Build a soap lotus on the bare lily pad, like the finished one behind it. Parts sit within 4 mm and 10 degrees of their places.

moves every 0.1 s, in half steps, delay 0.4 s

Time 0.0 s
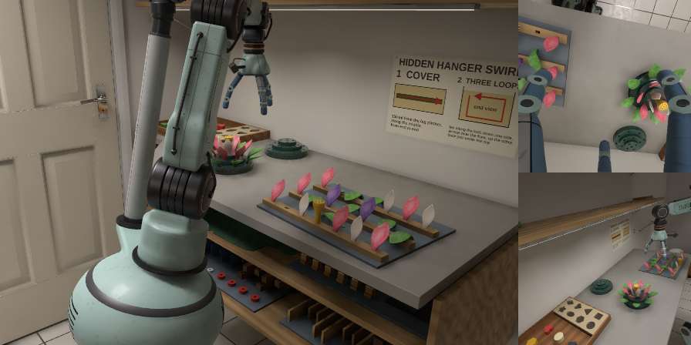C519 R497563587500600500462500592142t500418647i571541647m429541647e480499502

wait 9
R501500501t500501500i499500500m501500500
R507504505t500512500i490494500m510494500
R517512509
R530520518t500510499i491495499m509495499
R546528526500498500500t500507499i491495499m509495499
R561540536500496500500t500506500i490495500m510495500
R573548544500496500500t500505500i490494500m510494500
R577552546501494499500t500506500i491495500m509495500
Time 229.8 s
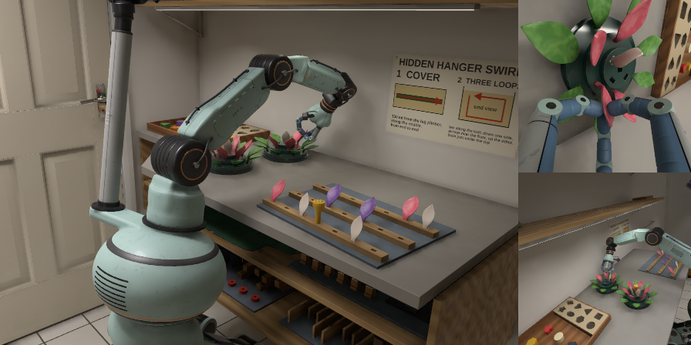C519 R545607669455580540490451587004t500490632i510506632m492504632e510539587

R500510500
R500510500
R500500500
Ri494495496
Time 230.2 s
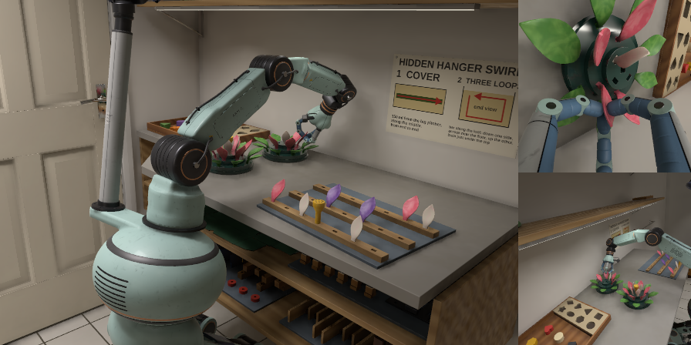C519 R545609669455580541490451586005t500490632i510506632m492504632e510539587

Rt500502499
hold
hold
hold
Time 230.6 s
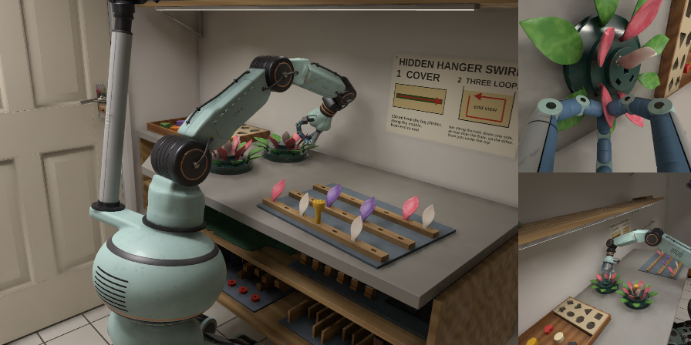C519 R545610669455580541491451586005t500490632i510506632m492504632e510540587

Rm504501499
Rt500501499i497498498m502501499
Rt500499500i501500500m499500500
Rt500497500i502501500m498501500
Rm498502500
Ri502501500
Ri500501500m498502500
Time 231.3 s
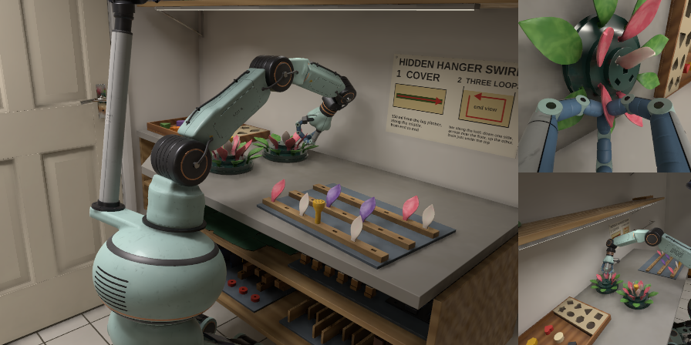C519 R545610669455580541490451586005t500490632i510505632m492504632e510540587

hold
Rt500499501m498501501
R499498499
R502494496
R506488495
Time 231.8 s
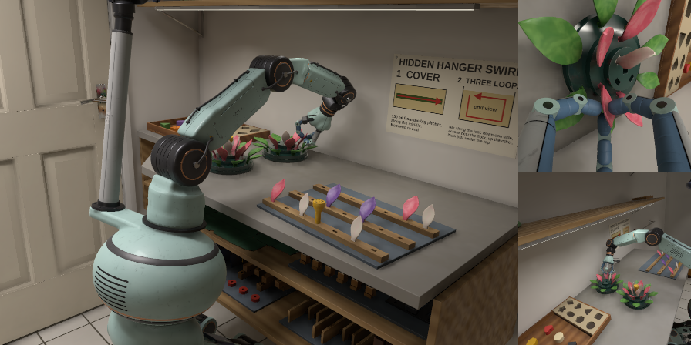C519 R545610669455580541490451586010t500487632i512507632m489506632e510540587

R509484492
R512480489
R515476486
R521476473499502501500
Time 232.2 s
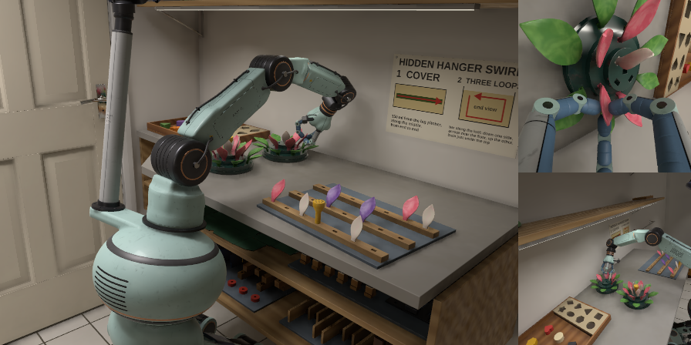C519 R545609669455580541490451586012t500486633i512507632m488506633e510539587

R526480454t500499500i501500501m499501500
R537484431493506501500t500494500i505503501m495504500
R543488408486510502500i505503500
R548494393479516503500m496502500
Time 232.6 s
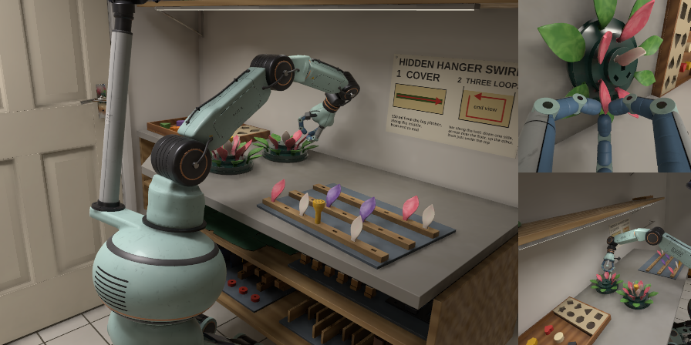C519 R547605667456580541490451586012t500486633i512507632m488506633e511538585

R551496385472520504500i502501500
R553498383467522503500m499500500
R553500383466524501500
R552498382467526500500
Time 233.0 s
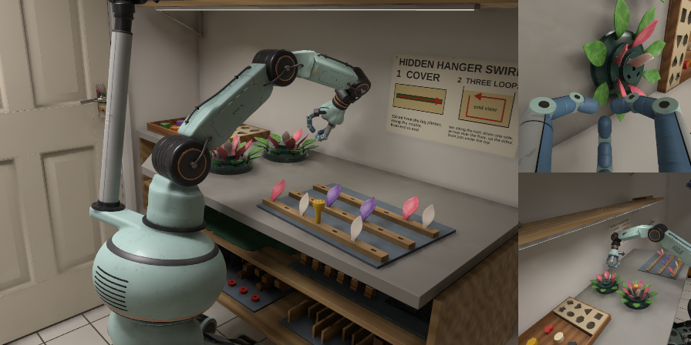C519 R555601652457581539495455589020t500482633i515509633m485509633e512534579

R550498386469526502500
R551498385467526500500
R553500383468528497500
R550498386469528496500
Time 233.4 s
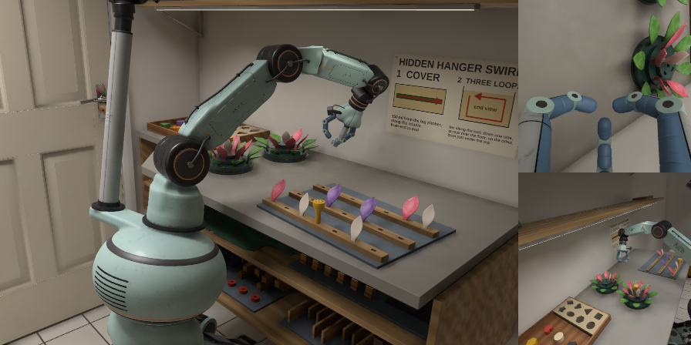C519 R568601623460588526514479597024t500480633i517510633m483510633e516530568

R550498386469526496500
R553500383469528496500
R553500383471528495500
R551500385471528492500
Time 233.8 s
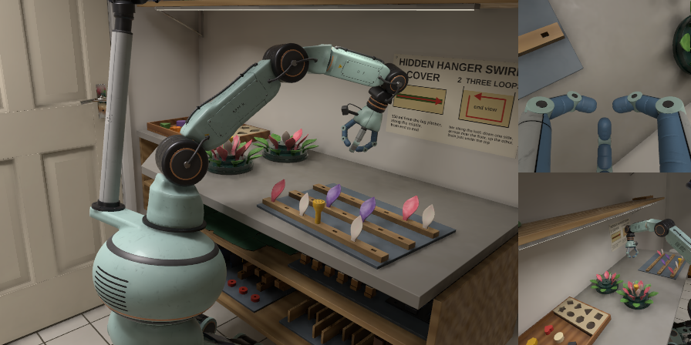C519 R578600600464592514532498595024t500480633i517510633m483510633e519530563

R552500382471528492500
R553500383472528490500
R551500385472526490500
R547502389476522492500
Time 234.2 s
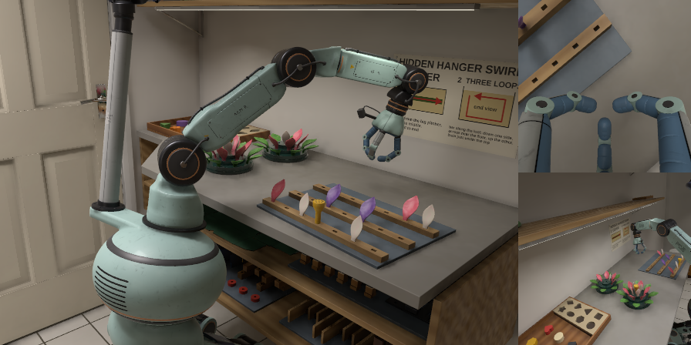C519 R589600575468595501551516584024t500480633i517510633m483510633e524533556

R544504394482516492500
R533508412489510494500
R520512436
R506516459
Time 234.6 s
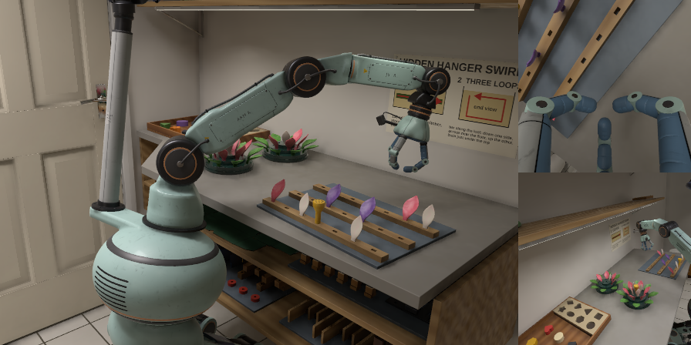C519 R600600549473595487569528567024t500480633i517510633m483510633e530539547

R497520476499500499500
R492516488
R492510494
R494504497
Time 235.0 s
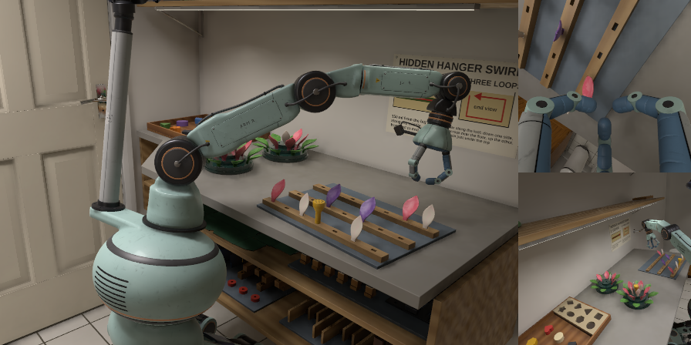C519 R607601529475595482575531558024t500480633i517510633m483510633e535546539

R499502499
hold
hold
R500502500
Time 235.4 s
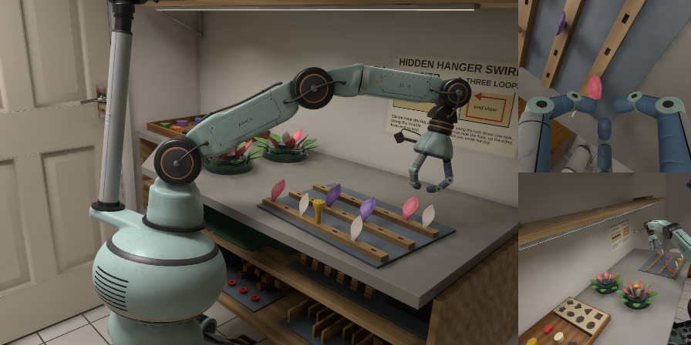C519 R606605525476595481575531558024t500480633i517510633m483510633e534543538

R494512497
R490522493
R485526489
R482528487
R485524487
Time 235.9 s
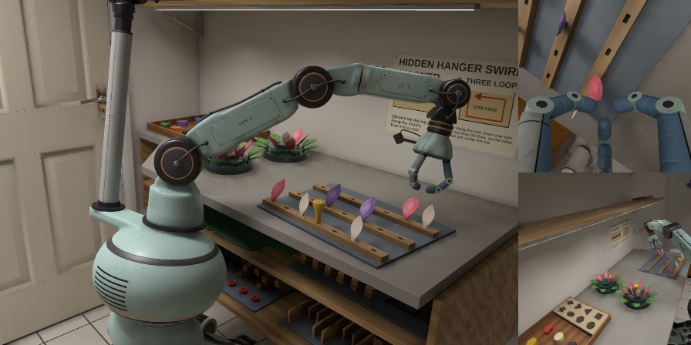C519 R605605525476595481575531558024t500480633i517510633m483510633e534542538

R489516491
R493510495
R497506497
hold
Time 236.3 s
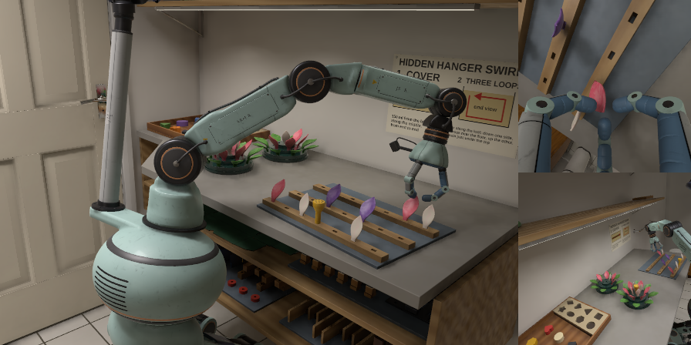C519 R602612523476595481575531558024t500480633i517510633m483510633e531538538

R500502500
Rt500505500i496497500m504498500
hold
Rt500505500i496497500m504497500
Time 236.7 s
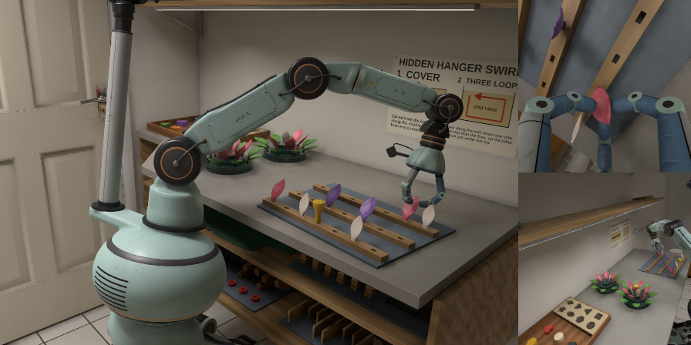C519 R601613522476595481575531558024t500480633i517510633m483510633e530537538

Rt500504500i495498500m504497500
Rt500504500i495498500m505497500
Rt500504500i495498500m505498500
Rt500499500i495497500m502499500
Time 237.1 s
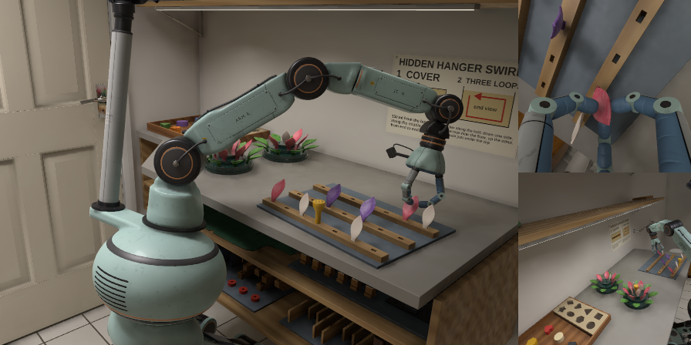C519 R601614522476595481575531558018t500484633i515508633m485509633e530537538

Rt500501498i498498497m502498497
Rt500504497i496497495m504497495
Rt500505497m504497496
Rm503497498
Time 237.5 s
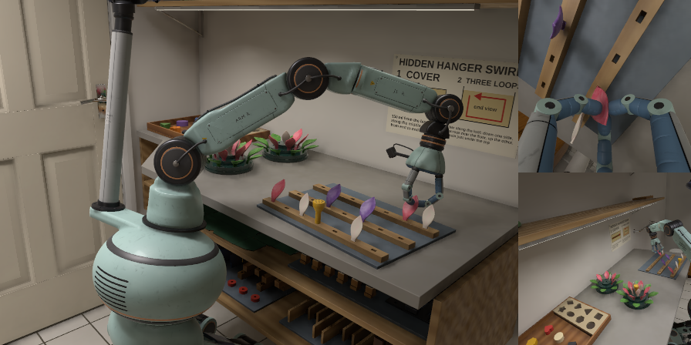C519 R601614522476595481575531558008t500488633i510506633m490506633e530537538

R501496501t500504498i498497498
R501492501
R501486501
R501482501
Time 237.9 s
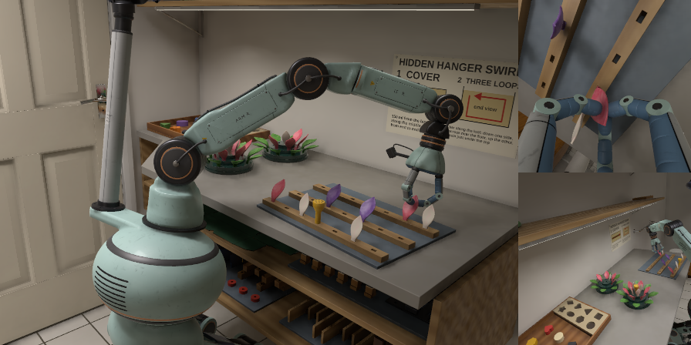C519 R601614521476595481575531558006t500488632i508506632m491506632e530537538

R500478500
R500478500
R501486501t500505497i498496498m503496498
R500494500
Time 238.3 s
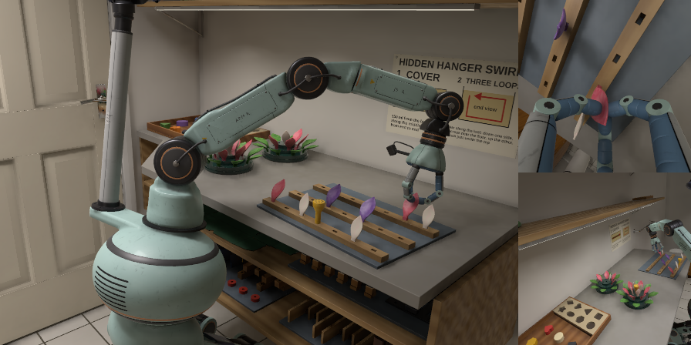C519 R601612522476595481575531558006t500488632i508506632m491506632e530537538

hold
hold
R500486500
R498474504500498500500
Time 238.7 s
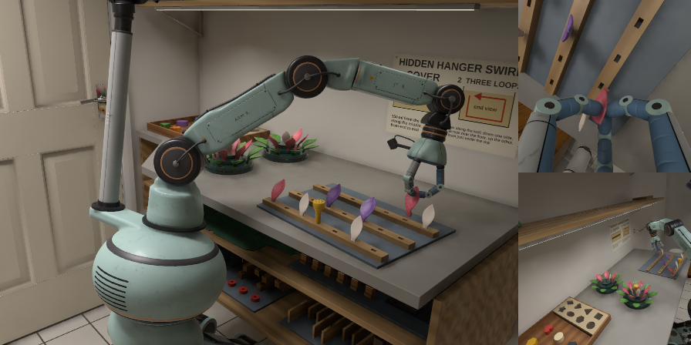C519 R601608522476595481575531558004t500488632i508505631m492505632e530536538

R489468515
R482466530501496499500
R467466552501490499500
R452466572504484499500m501496498
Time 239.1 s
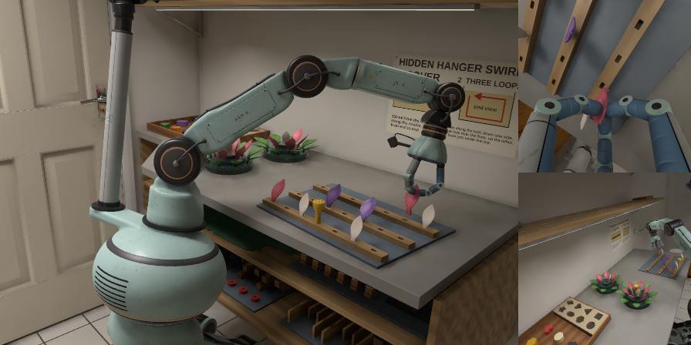C519 R601606522476595481575531558004t500488632i508505632m492505632e530536538

R441468587507472496500
R437470596509460495500
R433474602509454492500
R432478601507452493500
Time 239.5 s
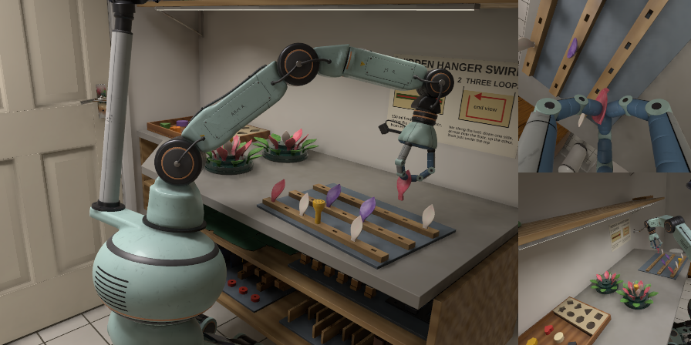C519 R594598533479596481571529564004t500488632i508505632m492505632e521526544

R431478602506452492500i499496499
R432480603505452493500
R433484602503452494500
R433486602502450493500
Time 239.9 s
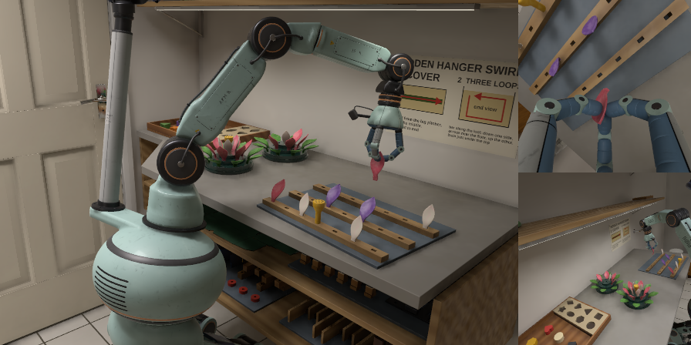C519 R582593552489598481551522583004t500488632i508505632m492505632e507515550

R432488603500450492500
R432490601499452493500
R433492602496452493500
R432494603496452493500
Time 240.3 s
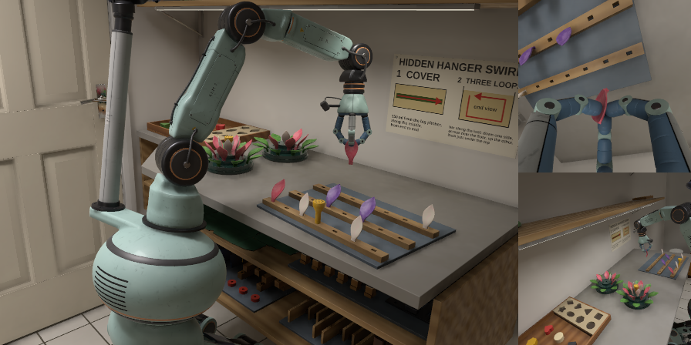C519 R567589575502598481518518597004t500488632i508505632m492505632e489506555

R432496603496452493500
R432498601493454493500
R433500602490454493500
R433502605489452491500
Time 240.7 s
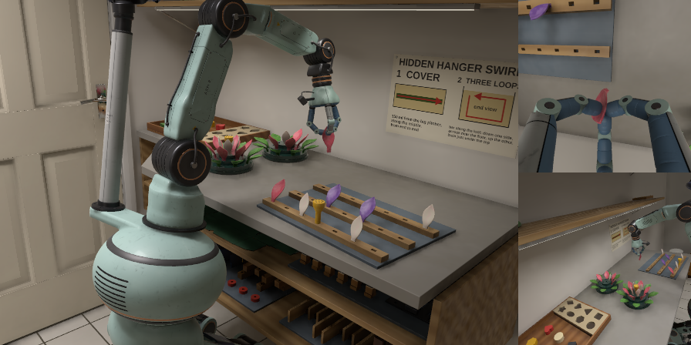C519 R551586601517597482478521595004t500488632i508505632m492505632e476502558

R432504603488452490500
R432508603486454491500
R432510603485454492500
R432512603483454491500
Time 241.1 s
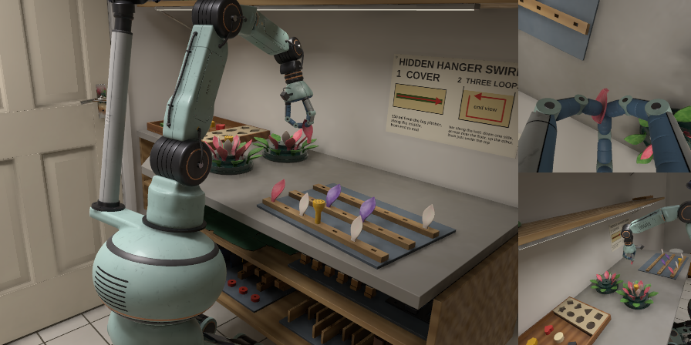C519 R538586620528595483451529582004t500488632i508505632m492505632e474502561

R432516606481456491500
R433520605481458491500
R441524598485466492500
R447528590489476494500
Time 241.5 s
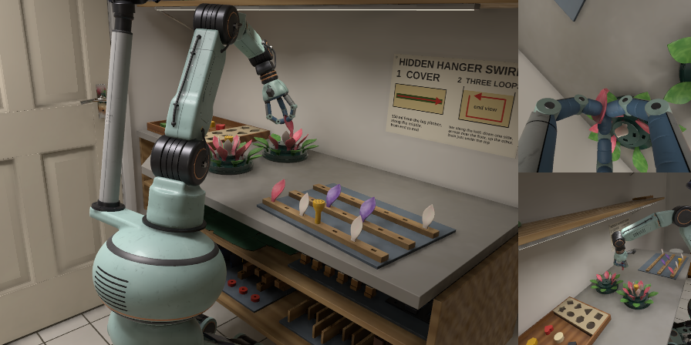C519 R524588643540590484428542556004t500488632i508505632m492505632e472506572

R465534571494486497500t500506496m501496499
R482538552
R500538533500498500500
R509536522
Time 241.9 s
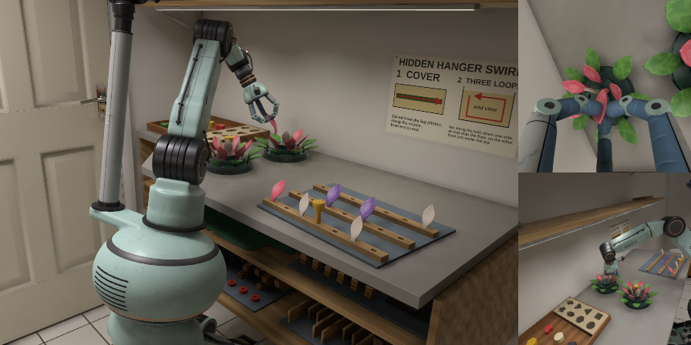C519 R509593668551585485419553526004t500488632i508505632m492505632e467519593

R511528512
R507518505
hold
hold
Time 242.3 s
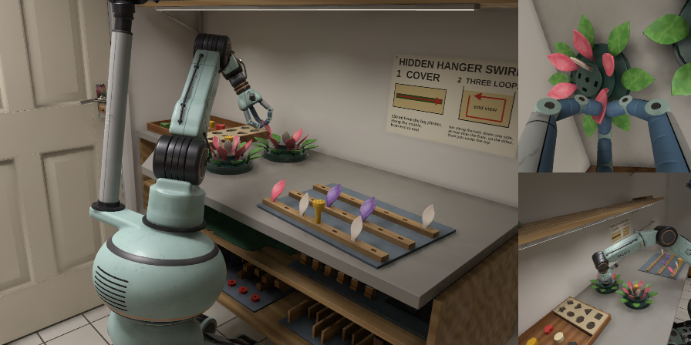C519 R507600676552584485419554523004t500488633i508505632m492504632e466526600

R500500500
hold
hold
R503502503
R505504506
